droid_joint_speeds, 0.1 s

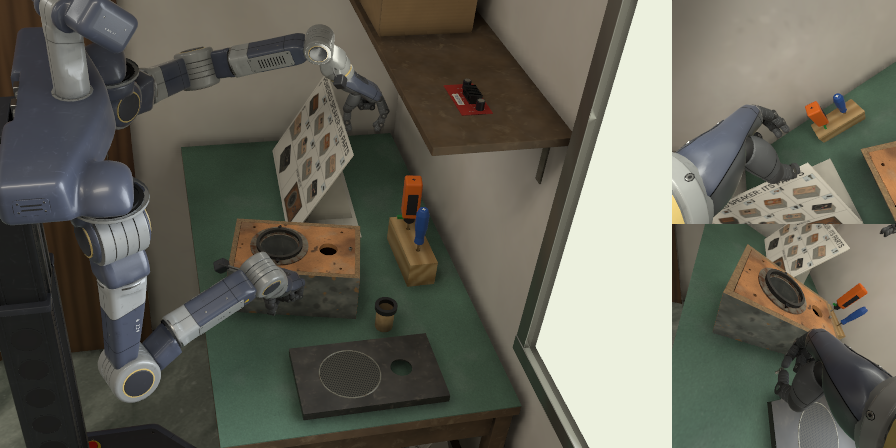R joints 64 8 -86 104 30 -71 -35, 393 -24 113, 2 3 -100, 54 84 4, 0, tips 17 36 106, 19 55 108, 7 43 68, -10 41 60, -21 40 55. L joints 45 80 -65 70 59 -74 18, 650 308 353, 0 0 -100, -100 1 0, 52, tips 15 -13 125, 24 -80 125, 6 -80 126, -10 -40 66, -21 -39 59. Torso joints 700. Base. Camera 156 -1340 1415, 20 76 -62, 97 -22 6

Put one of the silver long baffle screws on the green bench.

[-0.44, -0.89, 1.35, -0.05, -0.35, -0.31, -1.20, 0.99, 0.000, 0.000, 0.000, 0.000, 0.000, 0.000, 0.000, 0.000, 0.000, 0.000, 0.000, 0.000, 0.000, 0.000, 0.000, -0.01, 0.02, 0.01, -0.01, 0.01, -0.02, 0.00, 0.45, 0.000, 0.000, 0.000, 0.000, 0.000, 0.000, 0.000, 0.000, 0.000, 0.000, 0.000, 0.000, 0.000, 0.000, 0.000, -0.011, 0.000, 0.000, 0.00]
